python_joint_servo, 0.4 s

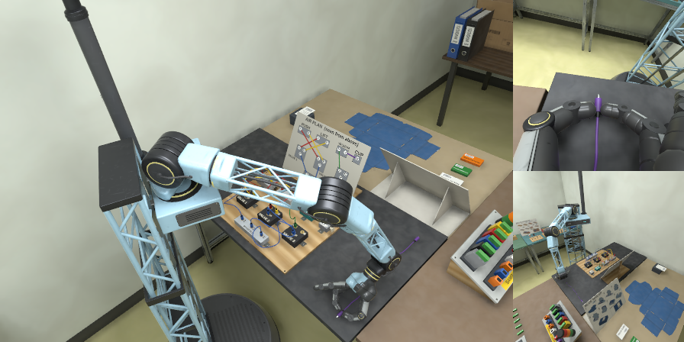R joints 36 97 20 64 -55 77 -104, 494 -331 11, -75 -19 -63, -36 92 15, 6, tips 0 -16 158, 30 124 157, 0 13 161, -30 125 157. Torso joints 847. Camera 100 -960 1393, 17 74 -66, 94 -32 -11
arm.servo_j([0.626, 1.696, 0.350, 1.119, -0.955, 1.349, -1.821])
arm.gripper.move(0.006)
arm.move_thumb(0.000, -0.016, 0.158)
arm.move_index(0.030, 0.124, 0.157)
arm.move_middle(0.000, 0.013, 0.161)
arm.move_ring(-0.030, 0.125, 0.157)
torso.move(0.847)

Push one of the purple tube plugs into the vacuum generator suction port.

arm.gripper.move(0.000)
arm.move_thumb(0.000, -0.008, 0.152)
arm.move_index(0.030, 0.117, 0.163)
arm.move_middle(0.000, -0.002, 0.151)
arm.move_ring(-0.030, 0.118, 0.163)
